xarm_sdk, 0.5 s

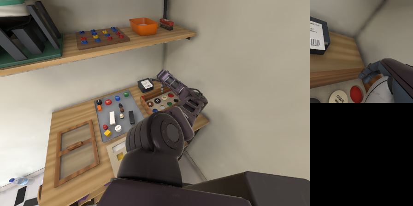R 66 -712 144, 0 1 -100, -21 -98 -1, 61, tips 13 3 105, 20 76 106, 5 76 106, -8 34 55, -18 32 50. Base. Head -83 49. Camera 58 -82 684, 8 -65 -75, -99 -12 0
arm.set_servo_cartesian([66.4, -711.8, 144.0, -179.6, -0.2, -12.4])
arm.set_gripper_position(644)
arm.move_thumb(12.6, 2.6, 104.6)
arm.move_index(20.1, 76.1, 105.6)
arm.move_middle(5.2, 76.4, 105.7)
arm.move_ring(-8.4, 33.9, 55.4)
arm.move_little(-17.6, 32.4, 50.0)
base.move(0.0, 0.0, 0.0)
head.move(-83.0, 48.7)

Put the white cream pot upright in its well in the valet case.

arm.set_servo_cartesian([117.1, -655.1, 159.5, -179.7, -0.2, 8.6])
arm.set_gripper_position(543)
arm.move_thumb(12.7, 9.9, 104.7)
arm.move_index(20.1, 74.4, 105.6)
arm.move_middle(5.2, 72.3, 105.4)
arm.move_ring(-8.3, 34.4, 55.1)
arm.move_little(-17.8, 32.7, 50.5)
base.move(0.1, 0.1, 0.0)
